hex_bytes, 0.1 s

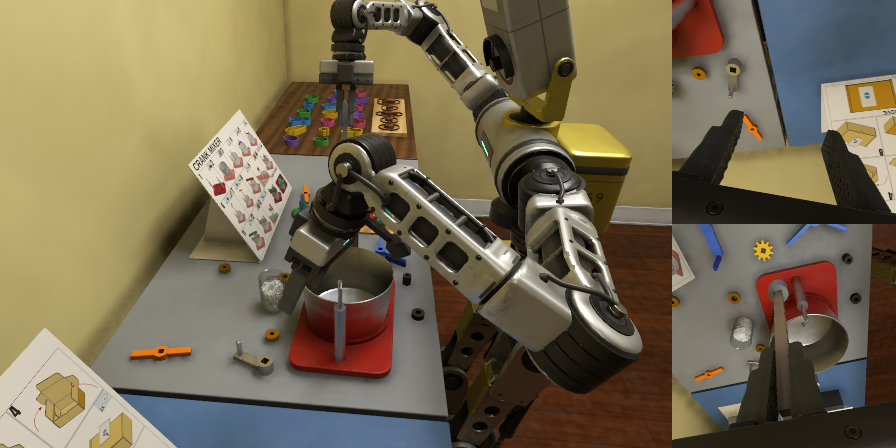R 20 330 983, -3 97 -25, 99 0 -11, 10. L -46 409 505, -37 93 6, -44 -11 -89, 64. Base. Camera 705, 0 52 86, 100 0 0

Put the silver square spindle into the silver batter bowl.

6E882B869800800800FFF8008008008008008006A5800800800
